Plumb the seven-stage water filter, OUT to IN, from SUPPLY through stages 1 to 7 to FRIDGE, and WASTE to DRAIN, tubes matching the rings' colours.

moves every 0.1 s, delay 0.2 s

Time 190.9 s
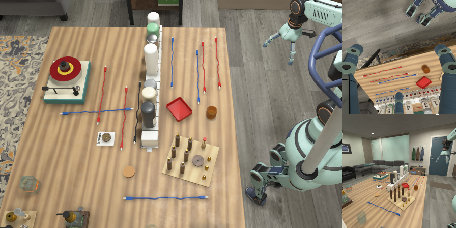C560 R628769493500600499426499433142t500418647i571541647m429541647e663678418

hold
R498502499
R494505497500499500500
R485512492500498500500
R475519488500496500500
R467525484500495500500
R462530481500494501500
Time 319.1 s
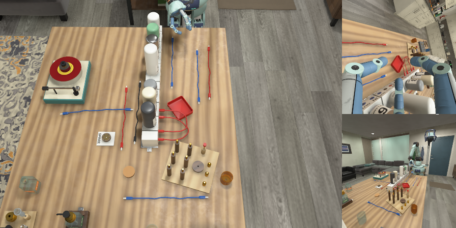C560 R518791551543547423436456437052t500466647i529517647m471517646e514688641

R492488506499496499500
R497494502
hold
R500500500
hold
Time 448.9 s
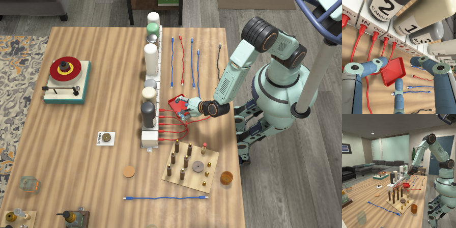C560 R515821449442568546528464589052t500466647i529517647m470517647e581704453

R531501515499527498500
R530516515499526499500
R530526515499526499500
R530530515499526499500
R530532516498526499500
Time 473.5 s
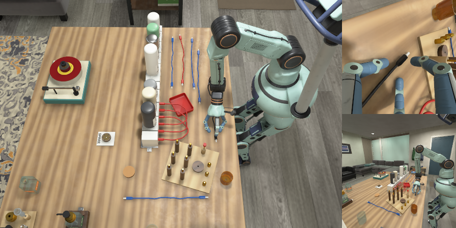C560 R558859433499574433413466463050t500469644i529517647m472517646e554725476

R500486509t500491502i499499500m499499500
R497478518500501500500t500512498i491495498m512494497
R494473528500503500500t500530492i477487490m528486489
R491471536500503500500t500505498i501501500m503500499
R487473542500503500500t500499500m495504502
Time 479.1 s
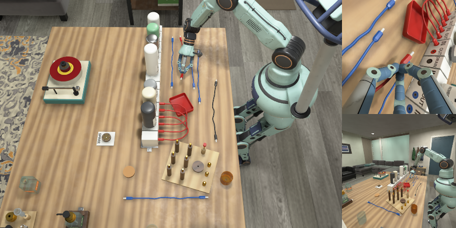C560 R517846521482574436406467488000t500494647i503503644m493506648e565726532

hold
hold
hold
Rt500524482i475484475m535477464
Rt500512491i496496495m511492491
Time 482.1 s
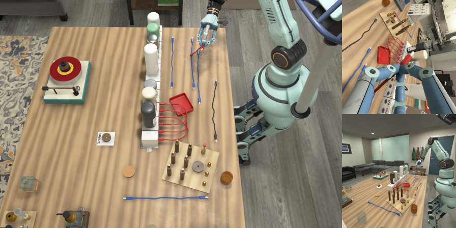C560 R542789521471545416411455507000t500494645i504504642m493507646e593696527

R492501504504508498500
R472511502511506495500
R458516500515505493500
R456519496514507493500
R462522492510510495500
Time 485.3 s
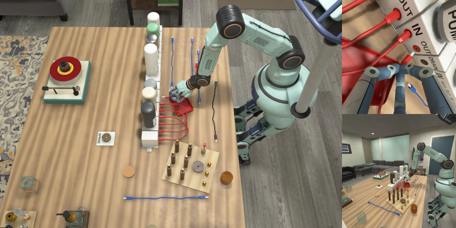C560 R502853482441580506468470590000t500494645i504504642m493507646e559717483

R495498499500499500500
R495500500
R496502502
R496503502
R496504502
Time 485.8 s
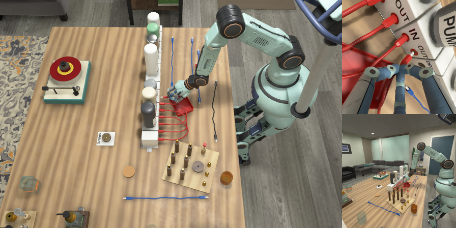C560 R500852482441580505467470590000t500494645i504504642m493507646e559717483

R496503502
R496500500
R495498499500500502500
R495498499501500506500
R496500500501500510500
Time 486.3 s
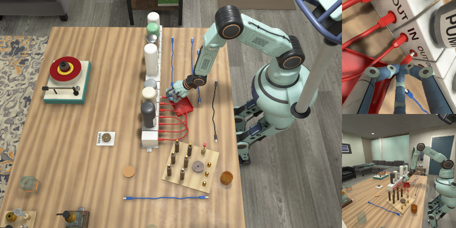C560 R498854482441581505467470590000t500494645i504504642m493507646e558719483

R496500499501500512500
R495500499501500511500
R492500499500500508500
R491501500
R491500500
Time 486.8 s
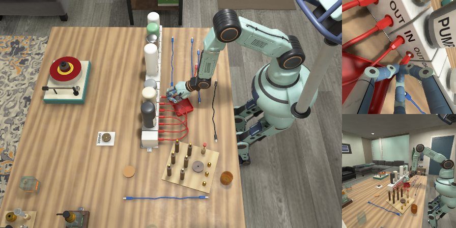C560 R497853482429570506472464589000t500494645i503504642m493507646e555723482

R489499500m515489488
R487499499
R487499499
R486499500m517490487
R484499500
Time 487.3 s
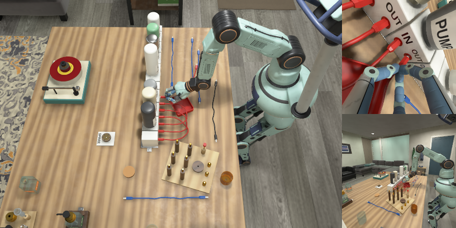C560 R495853482428569506473464589000t500493645i503504642m491505645e555724482

R483499500i494494497m518491487
R484500500
R482500500i491490494m519491486
R499502500500500500500i489486492
Ri489485491
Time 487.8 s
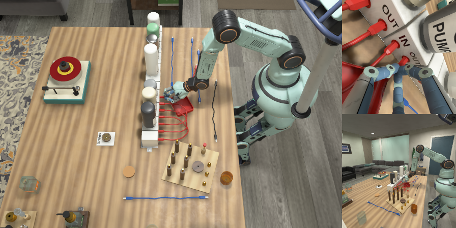C560 R493853482428569506472464589000t500493645i501503640m489503645e555724482

Ri492490494
Ri496495496m520492486
Ri497496497
hold
R499500499
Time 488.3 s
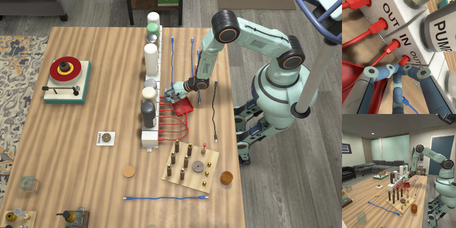C560 R494853482429570506472464589000t500493645i500502642m489503644e554724482

R501500499i497495497
R502501499
R503500499
hold
hold
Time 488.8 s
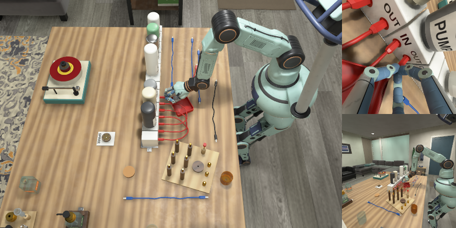C560 R494853482428570506472464589000t500493645i501504642m489503644e555724482

hold
R501500500t500505497i505499502m512496494
Rt500477502i521509505m487511503
Rt500467501i527513505m477518502
R500500499t500462499m474519501
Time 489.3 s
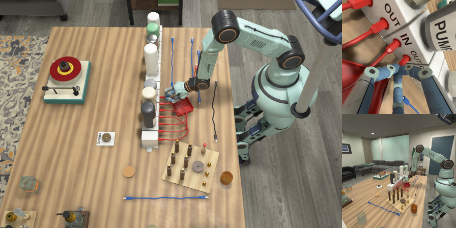C560 R494853482428569506472464589000t500493645i502504642m489503644e555724482

R499498500t500485499i514507501m485509500
R501497500t500494500m497501500
R503493499500501500500t500499502m503497500
R503488499500504500500t500499502
R505481500500509499500t500500501m502498500
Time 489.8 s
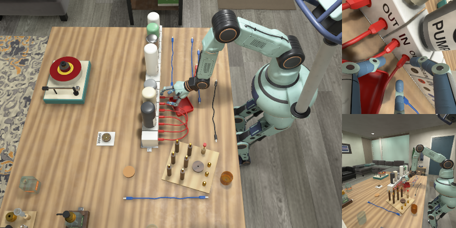C560 R494853483428569506473464589057t500463645i529517647m467520646e555723482

R506476501500513499500t500501501
R510475505500518500500t500503500
R514478510500523499500t500503500
R517485516499525499500
R520492522499526499500
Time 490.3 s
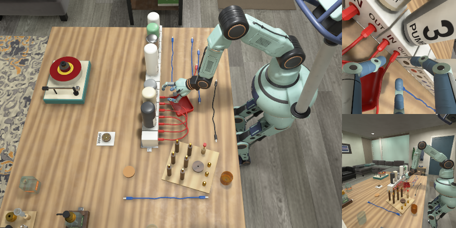C560 R498842484431570519490464593054t500463647i529517647m470517646e562714478

R521498526500526499500t500501500
R521500527500525499500
R522500529500525499500
R522500530500525499500
R522500530500525499500
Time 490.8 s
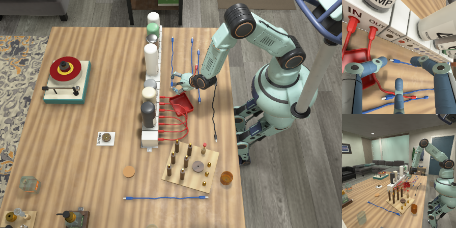C560 R509838496448571547533466588052t500466647i530517647m470517646e566710476

R521500529500525499500
R521500529499525499500
R522500530499526499500
R521500529499525500500
R520501528500525500500
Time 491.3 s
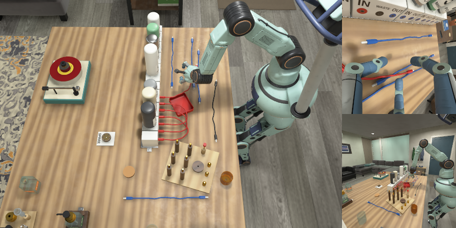C560 R521838513476573564568466565052t500466647i530517647m470517646e565710480

R518503526500525500500
R515507522499525499500
R510513516499524499500
R505517511499524500500
R502517507499521500500
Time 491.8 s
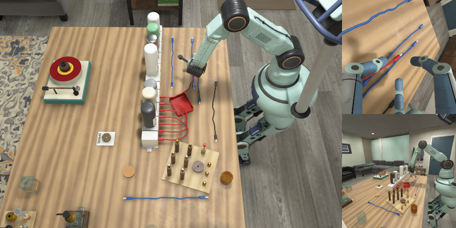C560 R533839527507574567590466527052t500466647i530517647m470517646e562713487

R501515504500517500500
R501511503500512500500
R501506502500506500500
hold
hold
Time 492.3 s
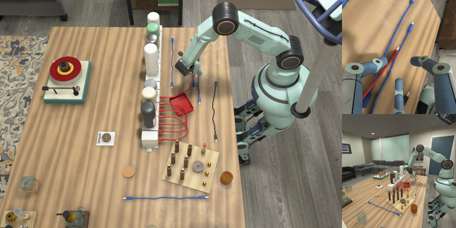C560 R535848530530574560594466494052t500466647i530517647m470517646e555723492

R499500500500500501500
hold
R500500500
Rt500505500i495497500m504498500
R501505501500498500500
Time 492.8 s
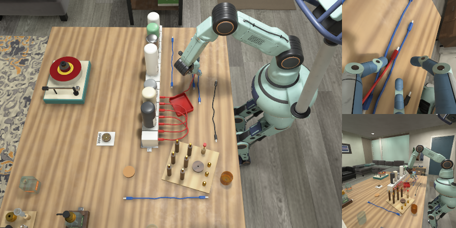C560 R535848531531575559594467492052t500466647i530517647m470517646e555723493

R501510503500497499500t500505500m504498500
R502515504500495499500t500505500i495497500m504498500
R502519505500493500500t500505500i495497500m504498500
R503520506500494500500t500505500i495497500m504498500
R502518505500496500500t500505500i495497500m504497500
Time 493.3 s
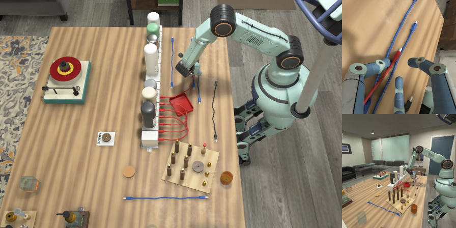C560 R535853532528574561594466498040t500473647i524513647m475515646e553726493

R501514503t500505500i495497500m504497500
R500509501t500505500i495497500m504497500
R500507501t500504500i495497500m502497501
R501507501t500504501i495497500m501496501
R502507501t500503501i495497500m501495501
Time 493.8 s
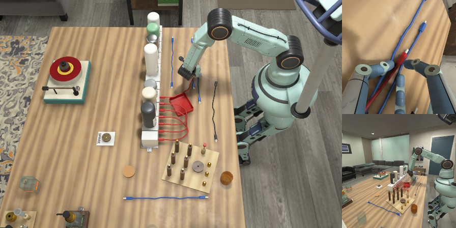C560 R536860534525574562594466502024t500482646i517509647m483514646e550731494

R502507501t500503501i495497500m501494501
R502507502t500503501i495497500
Rt500502501i495497499m500493501
Rt500502502i494497500m500493501
Rt500502502i495497500m500493501
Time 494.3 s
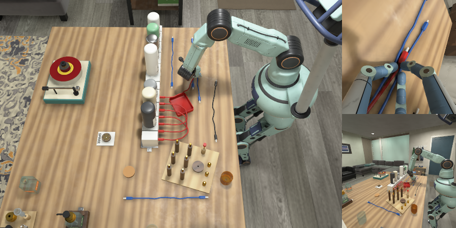C560 R536861534525574562594466502010t500490645i510505647m489513646e550732494

Rt500502502i495497500m500493501
R502504502t500497501i494496499m501493501
R502501502i493496498m501493500
R502496502m502493500
R501487502i495497498m503494500
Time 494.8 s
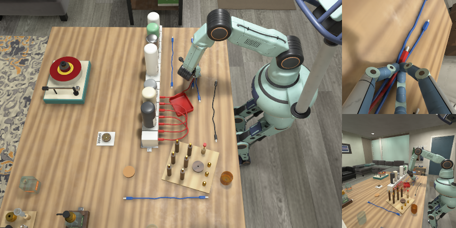C560 R536861533525574562594466502001t500493646i505503648m493510647e550732494

R501479501m504495499
R501473500m506496499
R500471499m506496499
R500476500m507496499
R500482500t500508496i488496491m512493492
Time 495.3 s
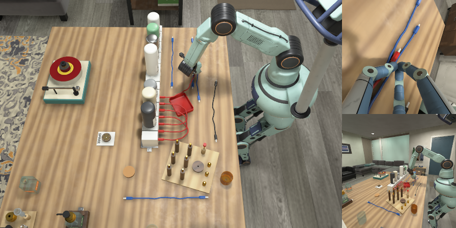C560 R536851534525574562594466502001t500489647i506501649m493504648e554725494

R500491500t500523486i471486474m529483474
R500497500t500527482i466483466m534481466
R500500500t500520488i473487477m526485477
Rt500512493i480491485m518489486
Rt500508496i496501495m502498495
Rt500513492i496500495m507495493
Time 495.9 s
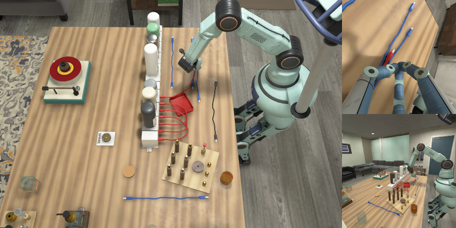C560 R536844534525574562594466502000t500492645i506500647m496502647e558718493

Ri494499494m508494492
Ri491496492m511492490
Rt500511494m511491489
Rm512490489
Rm512489489
Rm513489488
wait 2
R500504497500497500500t500480504i513507502m484505503
R500508495500493500500t500473503i522512502m475511503
